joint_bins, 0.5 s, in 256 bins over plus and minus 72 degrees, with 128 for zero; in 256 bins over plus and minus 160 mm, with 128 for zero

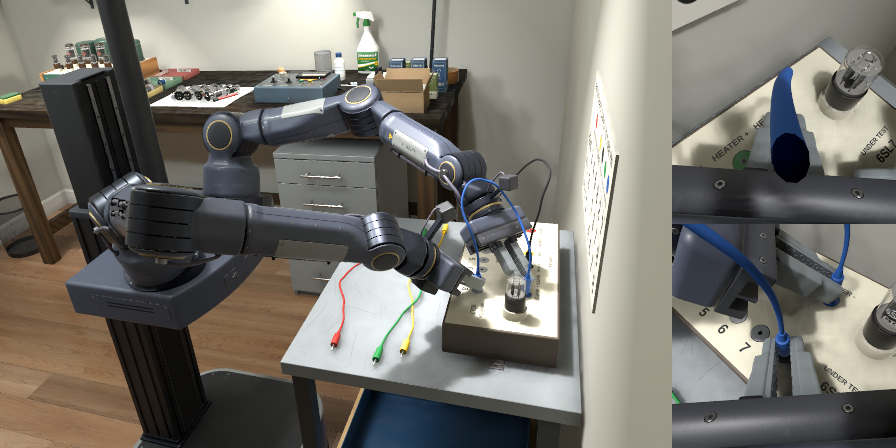R joints 33 60 49 83 136 -20 -28, 674 -114 924, 56 56 -61, 71 -71 0, 11. L joints 0 79 47 46 122 -32 -11, 755 -95 927, 54 -54 -64, -71 -71 0, 11. Torso joints 506. Base. Camera 763 -962 1492, -32 82 -47, 94 32 -9

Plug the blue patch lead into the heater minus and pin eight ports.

128 129 127 127 129 129 126 0 128 129 128 127 128 128 127 0 128 128 128 128
